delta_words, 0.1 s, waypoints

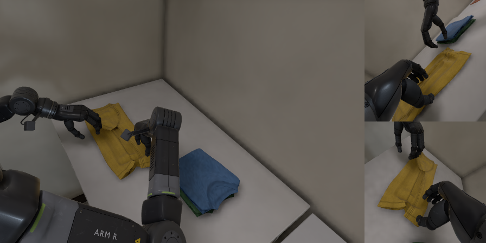R -84 595 567, -3 100 2, -51 -3 86, 45, tips 15 17 124, 21 77 125, 4 77 125, -13 77 122, -27 79 110. L -285 602 626, 32 94 10, -91 34 -24, 42, tips 15 -18 124, 21 -75 126, 4 -76 125, -12 -76 122, -28 -78 110. Base. Camera 682, 5 64 77, 100 -8 0

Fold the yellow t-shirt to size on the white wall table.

R right 6 down 3 away 5 tipaway 0 open 1t500499500i500500500m500500500r500500500l500500500 L right 18 up 5 near 21 cw 10 tipleft 3 open 1t500500500i500499500m500500500r500500500l500500500 B500500500
